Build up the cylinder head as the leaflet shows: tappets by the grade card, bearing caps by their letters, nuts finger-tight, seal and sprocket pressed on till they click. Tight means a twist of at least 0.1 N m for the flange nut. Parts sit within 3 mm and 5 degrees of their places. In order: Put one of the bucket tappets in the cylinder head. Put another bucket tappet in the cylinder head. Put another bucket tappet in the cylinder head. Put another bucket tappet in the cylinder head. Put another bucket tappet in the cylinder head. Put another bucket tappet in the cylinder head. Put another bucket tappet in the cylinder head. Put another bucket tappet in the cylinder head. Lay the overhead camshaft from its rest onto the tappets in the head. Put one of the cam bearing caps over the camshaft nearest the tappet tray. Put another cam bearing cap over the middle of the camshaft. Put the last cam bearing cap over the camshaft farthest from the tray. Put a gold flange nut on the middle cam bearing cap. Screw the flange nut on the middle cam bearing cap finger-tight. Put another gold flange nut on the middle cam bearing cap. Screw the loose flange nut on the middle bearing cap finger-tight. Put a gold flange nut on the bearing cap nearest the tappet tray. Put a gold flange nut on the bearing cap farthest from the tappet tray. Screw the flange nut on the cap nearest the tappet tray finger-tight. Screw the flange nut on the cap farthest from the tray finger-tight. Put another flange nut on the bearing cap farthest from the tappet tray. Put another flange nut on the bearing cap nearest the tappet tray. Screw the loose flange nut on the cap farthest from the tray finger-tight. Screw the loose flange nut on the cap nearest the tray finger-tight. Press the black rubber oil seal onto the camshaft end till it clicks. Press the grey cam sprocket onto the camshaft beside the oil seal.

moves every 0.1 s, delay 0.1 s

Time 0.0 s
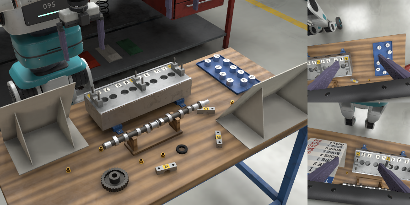C538 R438675545500600500583500556128e370616513 L530670618500600500583500556128e494619682

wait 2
L502500502
L505500504499501500500
L508501506498503500500
L510501509498504500500e498505506
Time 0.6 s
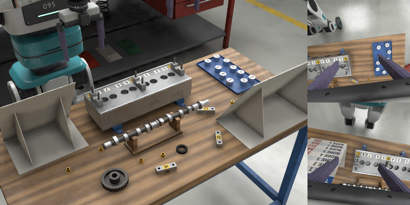C538 R438675544500600500583500556128e370616513 L531670619500600499583501555128e494619682

L512502512498504500500e497505507
L514503513497505499500e498509509
L516505515497506499500e499512509
L518506517497507499500e500514509
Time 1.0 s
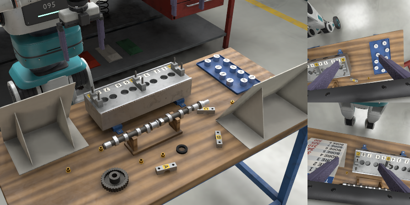C538 R438675545500600500583500556128e370616513 L537671624500600494587503549128e494623686

L519508519496509500500
L519511519496510500500
L518514519497511499500e501517506
L518516518497513499500e503520504
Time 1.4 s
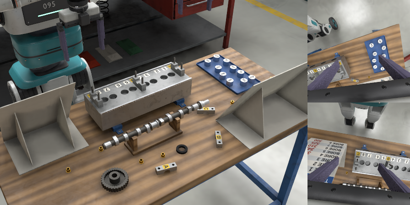C538 R438676545500600500583500556128e370616512 L545675632499599488593505536128e494629689

L518518516497514499500e505522502
L517520514498515499500e507521499
L516521512498517499500e506520498
L516522509498518499500e506520496
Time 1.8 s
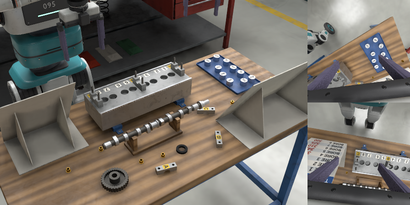C538 R438675545500600500583500556128e370616513 L553684639497599484599506514128e496639691

L515521507499519498500e509518493
L514519505500520498500e509515491
L514517503500520497500e509511491
L514516501501521497500e509509489
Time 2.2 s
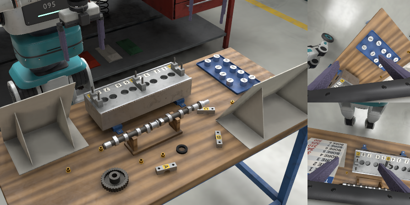C538 R438675545500600500583500556128e370616513 L559692641494598483599504484128e499646688

L514513500501521497500e509507487
L513509499502520497500
L513505499502520496500
L513502500502520496500e508502486
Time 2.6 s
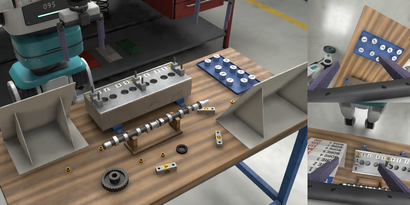C538 R438675545500600500583500556128e370616513 L565697641493599487589500455128e503650682

Re500499500 L513500501503518496500e506496488
L512498501503517496500e505495488
Re500501501 L513494503504517496500e505493489
L511493503504515496500e504492490
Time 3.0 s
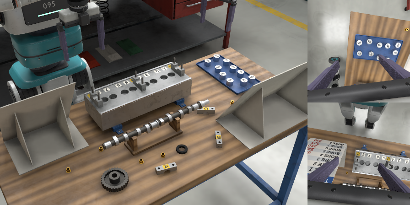C538 R438676545500600500583500556128e370616512 L570697642495600492573498432128e506650676

L510492504504512497500
L509493505503510497500
L507493504503509498500
L505494503502507498500
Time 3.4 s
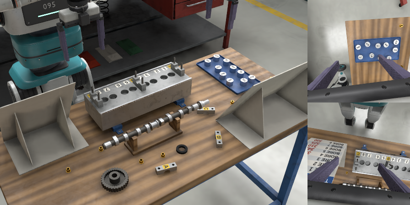C538 R438675545500600500583500556128e370616513 L574694644498600498560499420128e508647672

L504495502502505498500e500494498
L503497502501503499500
hold
L500500501
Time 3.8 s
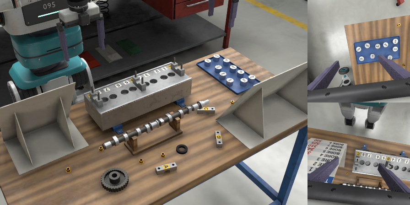C538 R438675545500600500583500556128e370616513 L576692644500600500555500416128e508645671

hold
hold
hold
L500508500500500500460
L500520500500500500460
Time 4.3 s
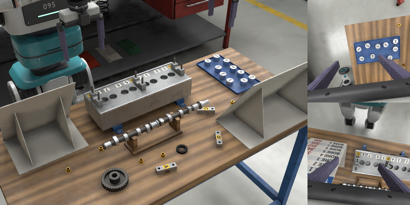C538 R438675545500600500583500556128e370616513 L576692645500600500555500416128e508645671

L501537500500500500460
L501551500
L500559500500500500460
L500560500500500500460
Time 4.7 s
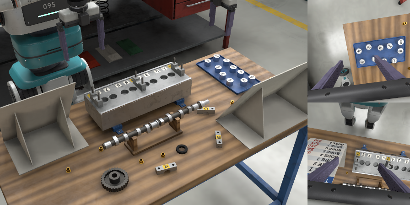C538 R438675545500600500583500556128e370616513 L576707645500600500555500416092e507649674

L500554500500500500467
L500544500
L500530500499500499500
L500517500
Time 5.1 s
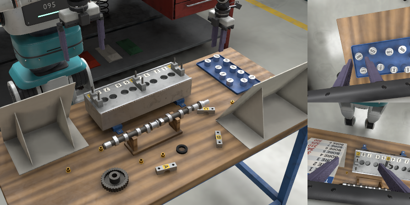C538 R438675545500600500583500556128e370616513 L576730645499600501555501416040e508652673

L500507500
hold
L500500500
hold
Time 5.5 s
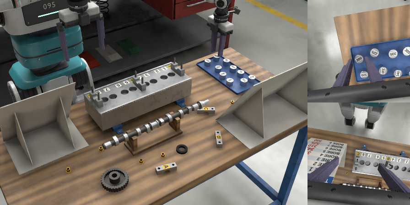C538 R438675545500600500583500556128e370616513 L576735645500600500555500416040e508653673

L500498500
L500491500
L500480500
L500463499
L500448500
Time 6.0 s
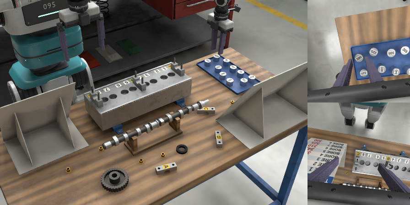C538 R438675545500600500583500556128e370616513 L576731645500600500555500416040e507652674

L500439500
L500437500
L500443499e503486489
L499453499e504485489
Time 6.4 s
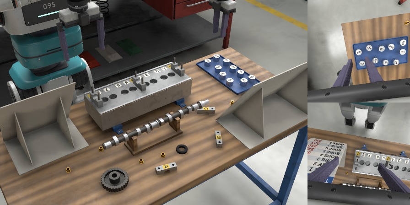C538 R438675545500600500583500556128e370616513 L576706645501600500555499416040e507649674

L500468500
L500482500
L500492500
L500497500
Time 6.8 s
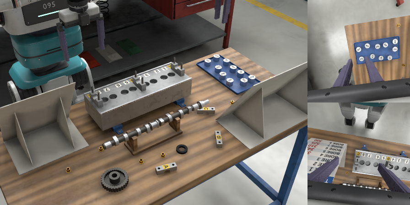C538 R438676545500600500583500556128e370616513 L576691645500600500555500416040e508645671

hold
hold
B499500501
B493500509
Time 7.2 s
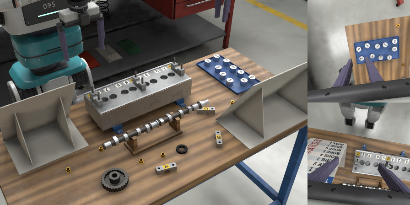C538 R438675545500600500583500556128e370616513 L576690645500600500555500416040e509644670

B481500524
L499500503 B468499540
R499498504 L498500505 B457498554
R500499503 L499499504 B449497563
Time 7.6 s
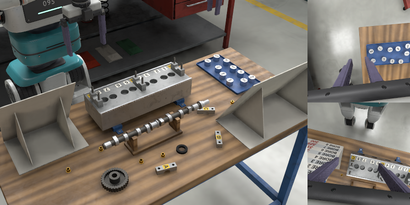C538 R438676558500600500578500563128e373616518 L567690669500600501562501421040e501644684

L499499502 B446497567
B447497566
B451497561
B459497552
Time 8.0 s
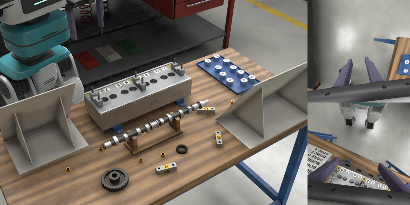C538 R434675589500600500563500577128e378616537 L538690725500600500576500435040e470645725

B471498538
L502500497 B484499521
R501501497 L503501496 B498500509
R501501497 L503501496 B512501510
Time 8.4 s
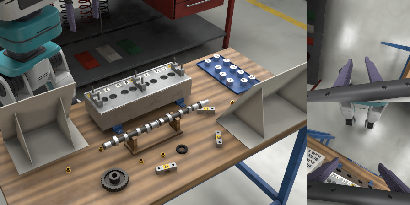C538 R429675603500600500555500583128e379616548 L519690748501600500582499443040e448645746

B525501521
L501501501 B537501533
B547502544
L500501501 B555503551
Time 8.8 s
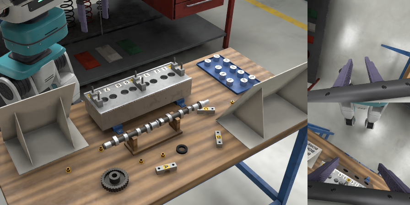C538 R443675602500600500549500587128e393616544 L522690754500600500586500449040e450644746

R501501501 B560503556
B561503558
B560503557
B556503553
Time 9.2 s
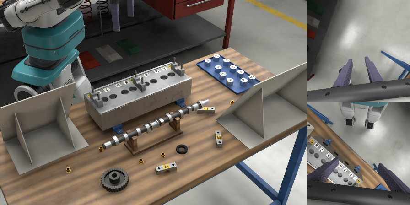C538 R473676606500600500534500594128e432616541 L525690769500600500594500465040e455645749

B550503547
B541502538
R499499500 B529501527
L499499499 B515500515
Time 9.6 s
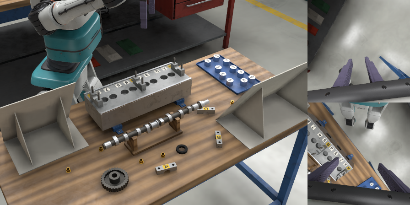C538 R496676613500600500521500598128e466616543 L526690781500600500597500477040e459645753

R498499499 L500498499 B505500503
B501500491
B502500479
L501501499 B505499468
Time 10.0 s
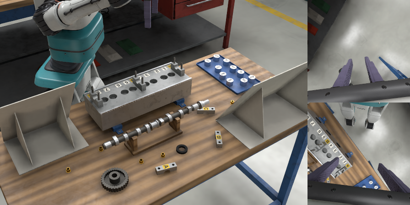C538 R497675612500600500521500598128e472616543 L528690780500600500597500477040e461644753

R501500499 L502500498 B508499458
B510500449
R500500499 B511500440
B512499434
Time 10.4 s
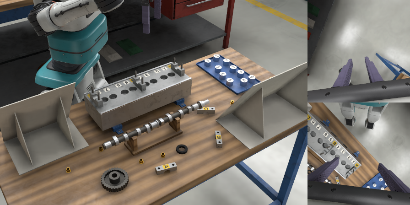C538 R498675599500600500534500594128e464616535 L552690761500600500593500464040e479644744

L500500499 B512499429
B513499425
B513499422
L501500500 B514499421
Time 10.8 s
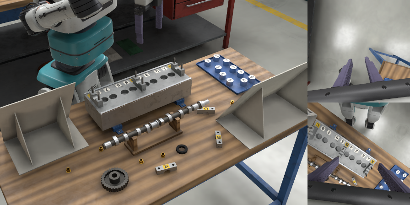C538 R495675577500600500554500584128e448616523 L583690723500600500583500444040e508644724

B513499423
B513499426
B512499430
B511500436
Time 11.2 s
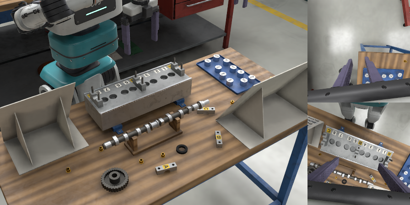C538 R487675556500600500572500569128e428616513 L607690677500600500568500427040e534644695

B509500444
L499500501 B508500453
L499500502 B506499463
B505500473
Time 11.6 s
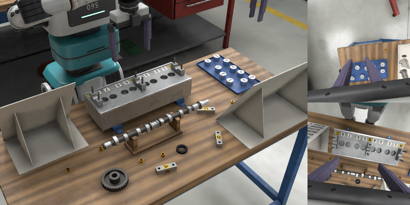C538 R479675542500600500582500557128e413616510 L616690643500600501555501417040e548644670

B503500484
R501500501 L500500502
hold
hold
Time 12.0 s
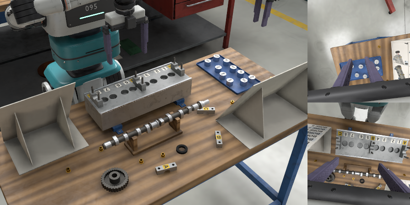C538 R477676539500600500584500554128e408616509 L618690635500600501552500415040e551644662

hold
hold
L498505495
L495512489
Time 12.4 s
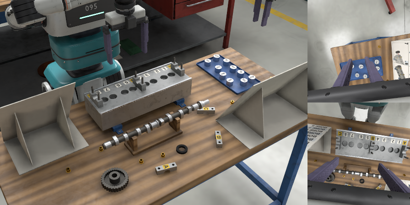C538 R477676539500600500584500554128e408616510 L618690635500600500552500415040e551644663

L491523480
L488531471
L485537465500499500500
L483541462
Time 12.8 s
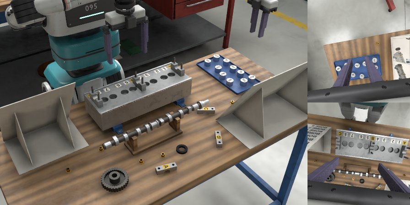C538 R477675539500600500584500554128e408616510 L613701625500600501552500415040e551647664

L483542460
L483542460
L483542461499499501500
L484539463
